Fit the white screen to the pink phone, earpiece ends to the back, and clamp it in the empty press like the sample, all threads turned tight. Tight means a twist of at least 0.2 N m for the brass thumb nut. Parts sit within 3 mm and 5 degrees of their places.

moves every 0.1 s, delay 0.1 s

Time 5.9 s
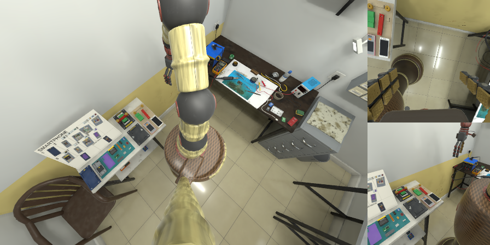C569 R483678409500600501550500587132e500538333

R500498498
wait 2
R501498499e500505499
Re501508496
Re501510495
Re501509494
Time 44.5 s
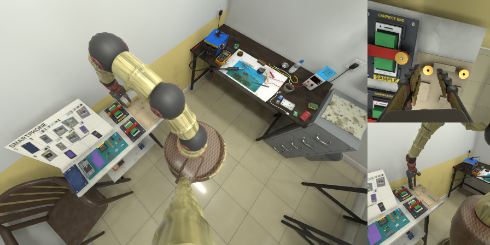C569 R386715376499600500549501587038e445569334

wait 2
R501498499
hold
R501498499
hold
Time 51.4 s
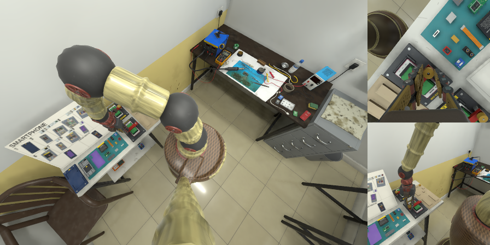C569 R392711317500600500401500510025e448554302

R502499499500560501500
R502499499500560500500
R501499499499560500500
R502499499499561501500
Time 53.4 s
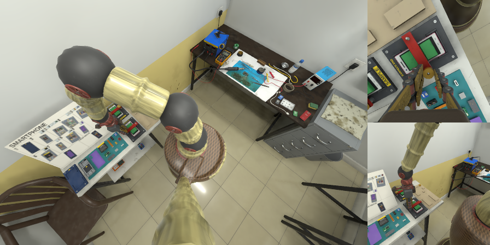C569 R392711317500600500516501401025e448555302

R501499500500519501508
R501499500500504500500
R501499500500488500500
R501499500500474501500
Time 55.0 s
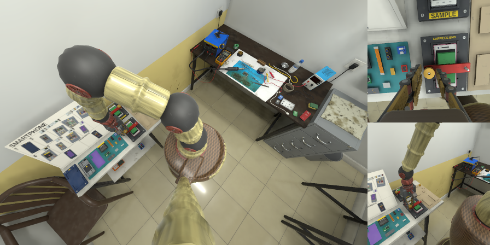C569 R392711317499600500564501577033e449554302

R501498500500440500500
R501498501500440500500
R502498501500440500500
R502499500500440500500
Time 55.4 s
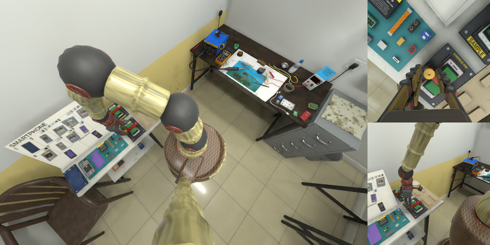C569 R393711317499600500470500596033e449555302

R501499500500440500500
R501498500500440500500
R501498500500440500500
R501498500500440501500
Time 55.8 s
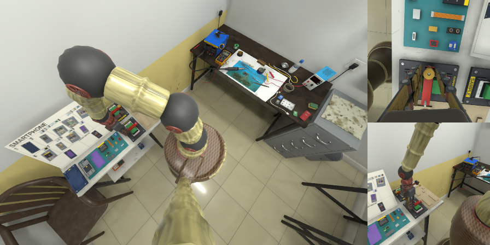C569 R393711317500600500412500548033e449555302

R501499500500440501500
R502498501500440500500
R502498501500439500500
R501499500500442500488
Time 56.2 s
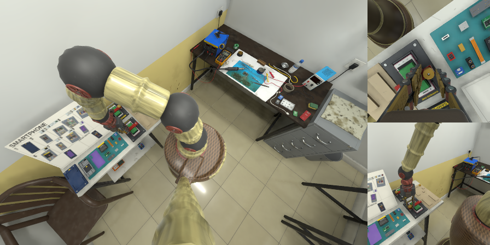C569 R393711317500600500412500452033e449555302

R501499500500452500500
R501498500500465500500
R501498501500481501500
hold
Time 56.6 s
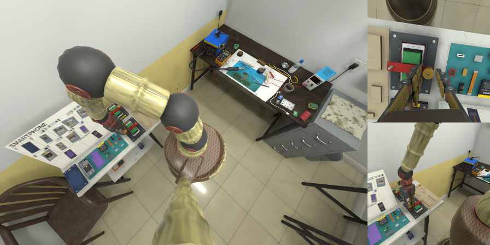C569 R392711317500600500448500415030e449555302

hold
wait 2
R501498500500500500495
hold
hold
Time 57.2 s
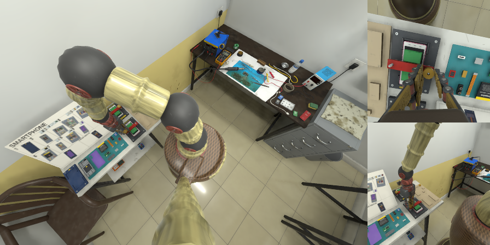C569 R392711317499600501449500414025e449555302

R501498500500513500500
R501498500500527500500
R501498500500542500500
R501498500500553500500
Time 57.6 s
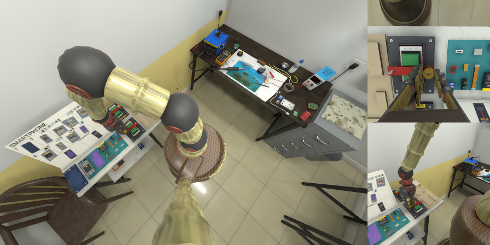C569 R392711317499600501429500430025e449555302

R501498500500559500500
R501498499500560500500
R502498499500560501500
R502498499500560501500
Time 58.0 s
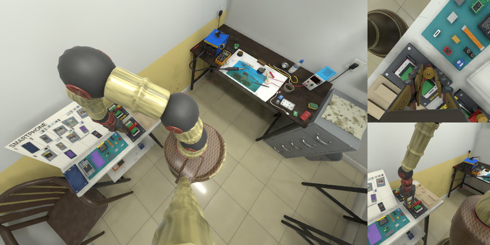C569 R392711317499600501400499508025e449555302

R501498499499561500500
R501498499499561500500
R501498499499560501500
R501499499499560501500
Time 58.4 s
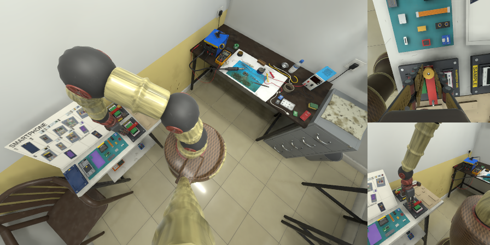C569 R392712317499600501444499583025e449555301

R501499499500561500500
R501499499500561500500
R501498499499560501500
R501498499499560501500
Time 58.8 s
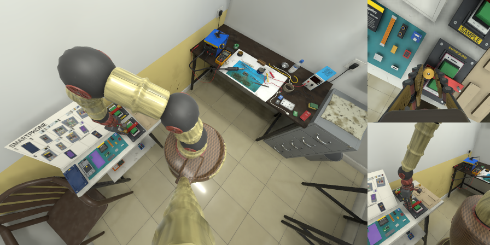C569 R393712317499600501539500592025e449555302

R501498499500560501500
R501498499500560500500
R501498499499561501500
R501498499499561501500
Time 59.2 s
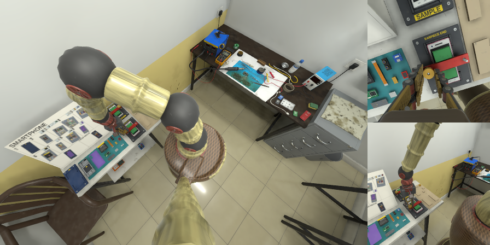C569 R393712317500600501592500539025e449555301

R501498499500560501500
R501498499500560500500
R501498499499560501500
R501498499500561501500
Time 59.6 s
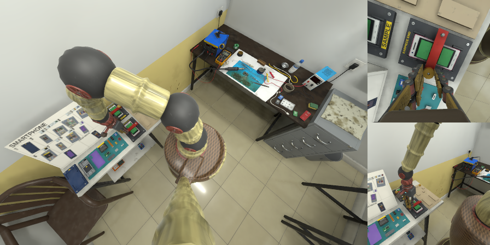C569 R393712317499600500583501444025e449555302

R501498500500561500500
R501498500500558500500
R501498500500548501500
R501498500500535501510
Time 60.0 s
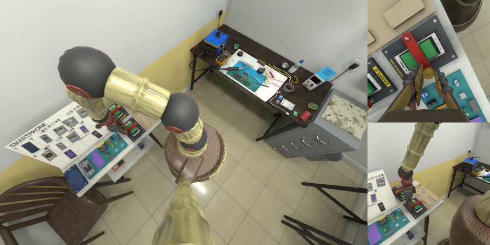C569 R393712317500600501522501403025e449555302

R501498500500518500508
R501498500500504500500
R501498500500488500500
R501498500500474501500
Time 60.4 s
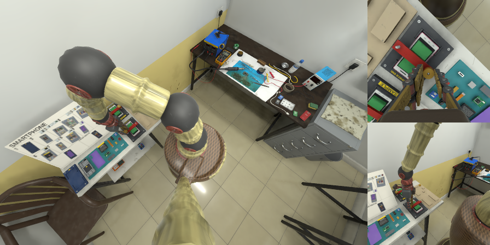C569 R393712317500600500502500400026e449555302

R501499500500458500500
R502499500500446500500
R502499500500441500500
R502498501500440500500
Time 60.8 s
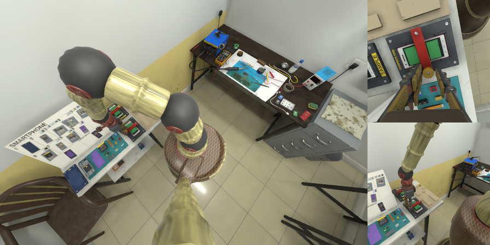C569 R393712317499600501571501429033e449555302

R501498501500440500500
R501498500500440500500
R501499500500440500500
R501498500500440500500
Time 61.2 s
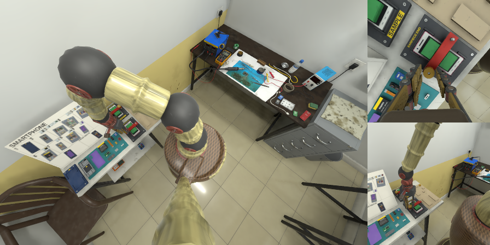C569 R392712317499600501600501510033e449555302

R502498501500440500500
R502498501500440500500
R502499500500440499500
R501499500500440499500
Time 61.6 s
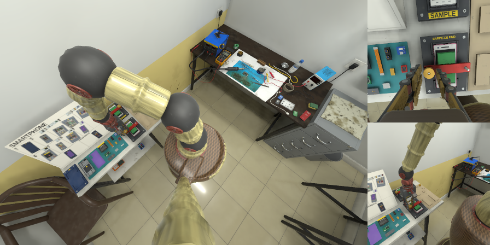C569 R393712317499600500565501576033e449555302

R501498500500440500500
R501498501500440500500
R501498500500440500500
R501499500500439500500
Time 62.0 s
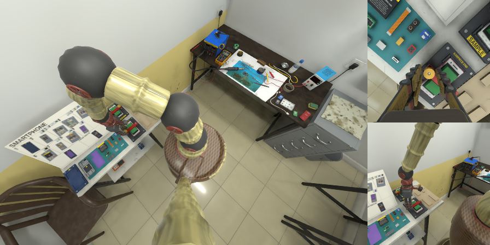C569 R393712317499600500471500596033e449555302

R501498500500439500500
R501498501500440500500
R501498501500440500500
R502499500500440500500
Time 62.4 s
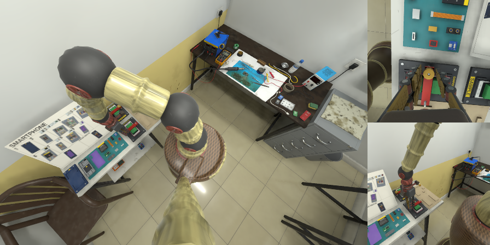C569 R392712317499600500412499548033e449555302

R502499500500440500500
R501498500500440500500
R501498500500440500500
R501498500499442500489
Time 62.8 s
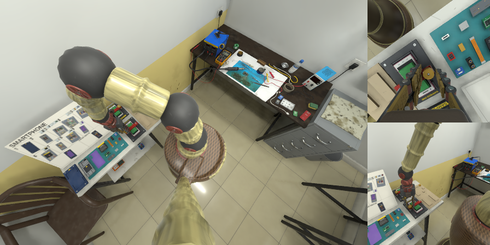C569 R392712317499600501412500453033e449555302

R502498501499452500500
R501498501500465500500
R501499500500481501500
hold
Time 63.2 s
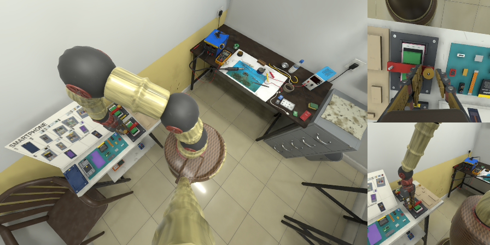C569 R392712317500600500447500415030e449555302

hold
R501498500500500500494
hold
hold
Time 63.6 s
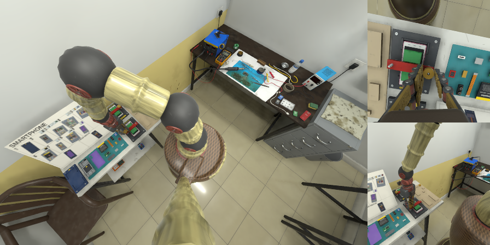C569 R392712317499600500449500414025e449555302

R501498500500513500500
R501498500500527500500
R501498500500543500500
R501498500500554500500
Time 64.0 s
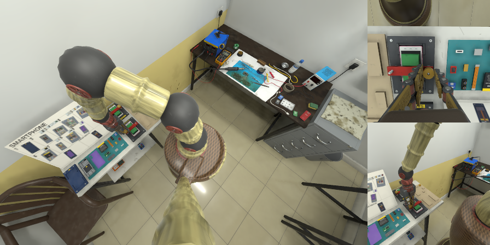C569 R392712317499600500429500430025e449555302

R501498499500559500500
R501498499500561500500
R501498499500561500500
R501498499500561500500
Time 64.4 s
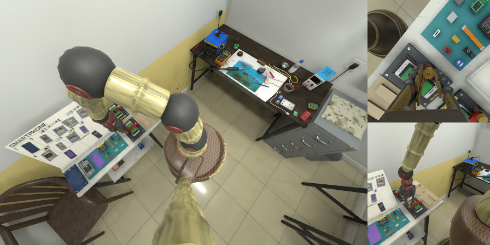C569 R392712317499600501402499520025e449555301

R501498499499560500500
R501498499499560501500
R501498499500561501500
R501498499500561500500
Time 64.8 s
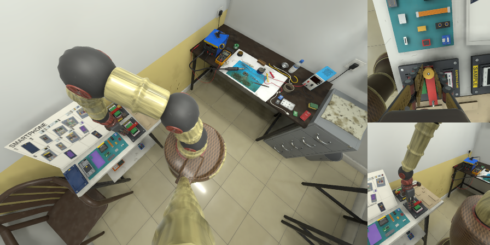C569 R392712317499600500444499583025e449555301

R501498499500561500500
R501498499500561501500
R501498499500560501500
R501498499500560501500
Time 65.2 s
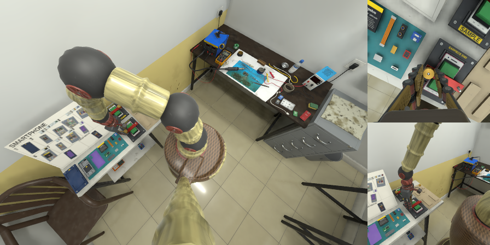C569 R393712317499600501529500596025e449555301

R501498499500561501500
R501498499500561501500
R501498499499560501500
R501498499499560501500
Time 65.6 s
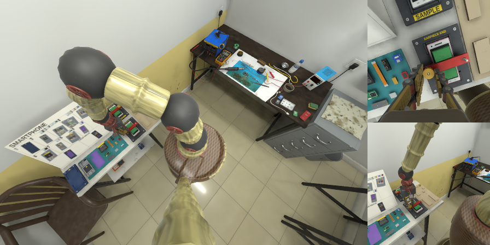C569 R393712317499600501596500528025e449555301

R501498499499561501500
R501498499500561501500
R501498499500561501500
R501498499500561501500
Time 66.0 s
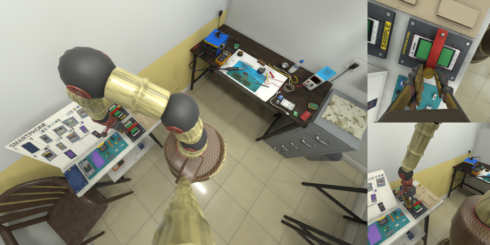C569 R393712317500600501588501452025e449555301

R501498500500560501500
R501498500500558501500
R501498500500548501500
R501498500500535501510
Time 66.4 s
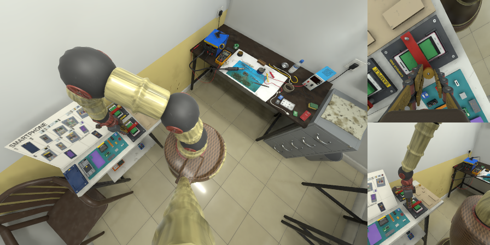C569 R393712317499600500522501402025e449555302

R501498500500519500508
R501498500500504500500
R501498500500488500500
R501498500500474500500
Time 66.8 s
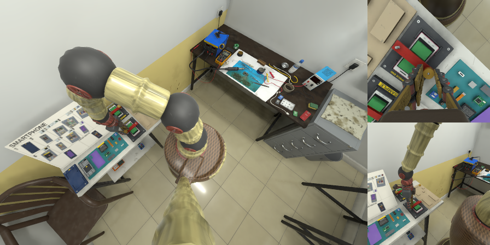C569 R393712317499600500501500400025e449555302

R501498500500458500500
R501499500500446500500
R502499500499441500500
R502498501499440500500
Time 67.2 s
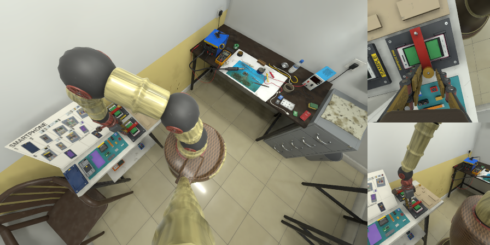C569 R392712317499600501562501421033e449555302

R502498501500440500500
R501498500500440501500
R501499500500440500500
R501498501500440500500
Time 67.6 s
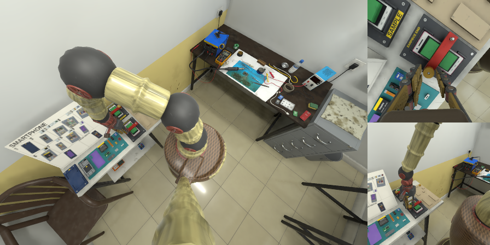C569 R393712317499600500600501497033e449555302

R501498500500440500500
R501498500500440500500
R502499500500440500500
R502499501500440500500
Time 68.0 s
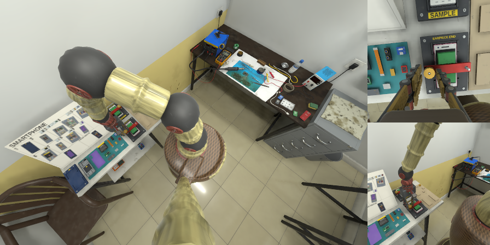C569 R392712317499600500557500582033e449555302

R501498501500440500500
R501498500500440500500
R501498500500440500500
R502499500500440500500
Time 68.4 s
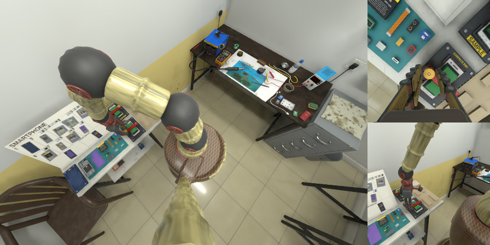C569 R393712317499600500483500599033e449555302

R501498501500440500500
R501498500500439500500
R501498500500439500500
R502499500500440500500
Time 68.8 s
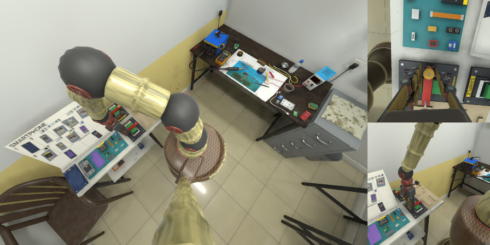C569 R392712317499600500408499539033e449555302

R501499501500440500500
R501498501500440500500
R501498500500440500500
R502498500500442501489
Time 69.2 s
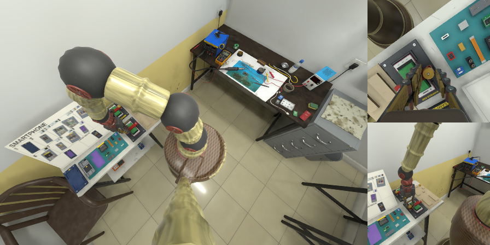C569 R392712317500600500407500464033e449555302

R502499500500452501500
R501498500500465500500
R501498500500481500500
hold
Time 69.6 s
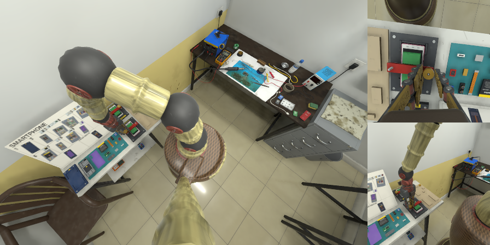C569 R393712317499600501448500415026e449555302

R500498500500500500494
hold
hold
hold
R501498500500512501500
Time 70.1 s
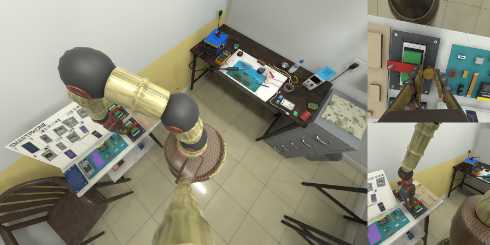C569 R393712317500600501448500415025e448555302

R501498500500527501500
R501498500500542501500
R501498500499553500500
R501498500499559500500
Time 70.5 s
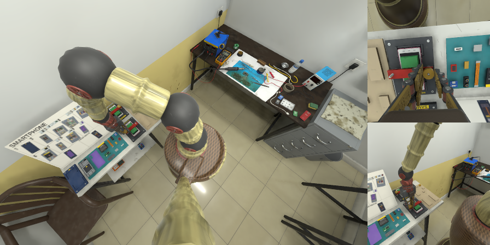C569 R393712317499600501416500446025e449555302

R501498500500561501500
R501498500500561501500
R501498500500560500500
R501498500499560500500
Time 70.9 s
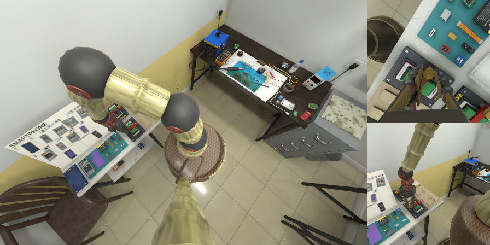C569 R393712317499600501405499531025e449555302

R502498500500560500500
R502498500500560500500
R502498500500560501500
R502498499500560501500
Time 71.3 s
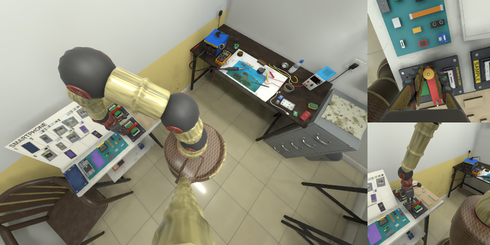C569 R393712317500600500454499589025e449555302

R502498499500560500500
R502498499499560500500
R502498499499560500500
R502498499500560500500
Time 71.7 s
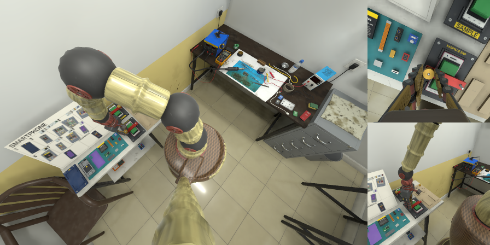C569 R393712317499600501549500587025e449555302

R502498499500560500500
R501498499500560501500
R501498499499560501500
R501498499499560501500
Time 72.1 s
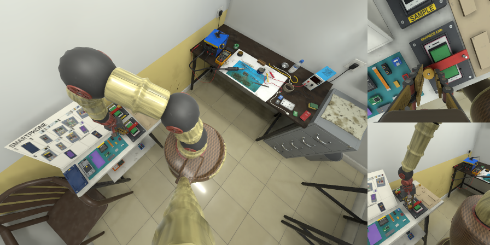C569 R393712317499600501596500528025e449555301

R501498499499560501500
R501498499500560500500
R501498499500560500500
R500498499500560501500
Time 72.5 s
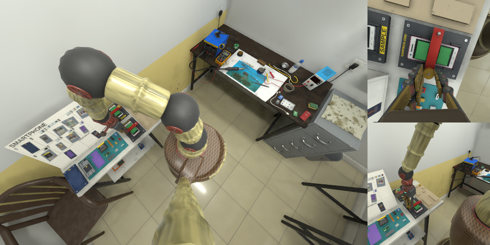C569 R393712317500600500583501444025e449555302

R500498499500559501500
R500498499500548501500
R500498499500535501510
R500498499500518501508
